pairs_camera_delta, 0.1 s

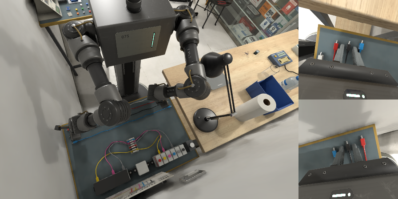R -475 220 946, -49 46 73, -34 -88 33, 26. L 114 21 1098, 30 22 93, 37 87 -32, 26. Base. Camera 1020, 11 -38 -92

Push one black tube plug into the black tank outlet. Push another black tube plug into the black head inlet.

R: position x=+0 y=+0 z=+0 | L: position x=+0 y=+0 z=+0 rotation rx=-0.1 ry=-0.2 rz=+0.1 | base forward=+0 left=+0 turn_left=+0.0
